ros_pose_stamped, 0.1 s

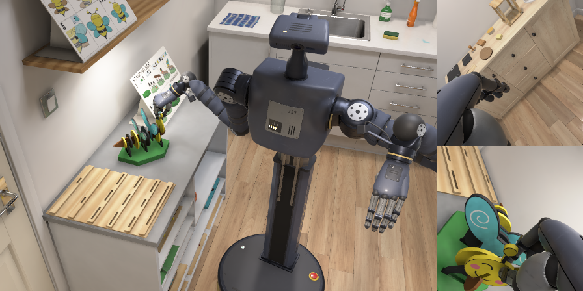R -34 -629 170, 2 -26 -96, 82 -55 17, 0, tips 15 39 124, 16 56 125, 7 45 63, -10 42 56, -22 42 51. L 422 358 457, 0 0 -100, -100 0 0, 96, tips 15 12 123, 21 -106 124, 4 -106 125, -13 -107 122, -28 -104 102. Base. Camera 1286 347 1223, -71 -36 -60, -46 89 2
right_pose: {position: {x: -0.0338, y: -0.6286, z: 0.1696}, orientation: {x: 0.879, y: 0.459, z: -0.051, w: 0.123}}
right_gripper: {position: 0.0000}
right_thumb: {thumb_x: 0.0154, thumb_y: 0.0395, thumb_z: 0.1238}
right_index: {index_x: 0.0164, index_y: 0.0558, index_z: 0.1251}
right_middle: {middle_x: 0.0069, middle_y: 0.0447, middle_z: 0.0628}
right_ring: {ring_x: -0.0100, ring_y: 0.0422, ring_z: 0.0561}
right_little: {little_x: -0.0220, little_y: 0.0421, little_z: 0.0506}
left_pose: {position: {x: 0.4222, y: 0.3580, z: 0.4572}, orientation: {x: 0.707, y: -0.707, z: 0.000, w: 0.000}}
left_gripper: {position: 0.0960}
left_thumb: {thumb_x: 0.0151, thumb_y: 0.0120, thumb_z: 0.1231}
left_index: {index_x: 0.0211, index_y: -0.1057, index_z: 0.1242}
left_middle: {middle_x: 0.0040, middle_y: -0.1062, middle_z: 0.1253}
left_ring: {ring_x: -0.0125, ring_y: -0.1069, ring_z: 0.1215}
left_little: {little_x: -0.0281, little_y: -0.1044, little_z: 0.1022}
base: {forward: 0.0000, left: 0.0000, turn_left: 0.000}

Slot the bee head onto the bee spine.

right_pose: {position: {x: -0.0347, y: -0.6282, z: 0.1546}, orientation: {x: 0.879, y: 0.458, z: -0.051, w: 0.123}}
right_thumb: {thumb_x: 0.0170, thumb_y: 0.0505, thumb_z: 0.1198}
right_index: {index_x: 0.0180, index_y: 0.0452, index_z: 0.1209}
right_middle: {middle_x: 0.0069, middle_y: 0.0447, middle_z: 0.0627}
right_ring: {ring_x: -0.0105, ring_y: 0.0416, ring_z: 0.0568}
right_little: {little_x: -0.0216, little_y: 0.0421, little_z: 0.0504}
left_pose: {position: {x: 0.4220, y: 0.3581, z: 0.4571}, orientation: {x: 0.707, y: -0.707, z: 0.000, w: 0.000}}
base: {forward: 0.0000, left: -0.0001, turn_left: 0.000}
